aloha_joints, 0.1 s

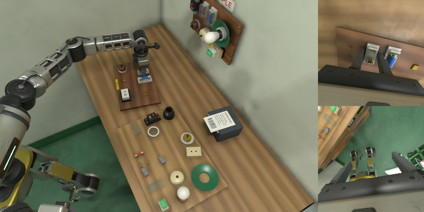R joints 149 44 -116 105 -47 98 -126, 352 -196 331, 0 0 -100, 0 -100 0, 110. L joints 63 74 -62 56 -97 87 -1, 409 616 35, 0 0 -100, 31 -95 0, 37. Torso joints 343. Base. Camera 576 -224 933, -6 57 -82, 100 9 -1
[1.094, 1.286, -1.078, 0.980, -1.695, 1.525, -0.019, 0.34, 2.603, 0.771, -2.032, 1.832, -0.822, 1.710, -2.201, 1.00, 0.343, 0.000, 0.000, 0.000]

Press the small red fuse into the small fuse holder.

[1.126, 1.297, -1.068, 1.006, -1.707, 1.568, -0.005, 0.34, 2.603, 0.772, -2.032, 1.832, -0.822, 1.709, -2.201, 1.00, 0.343, 0.000, 0.000, 0.000]
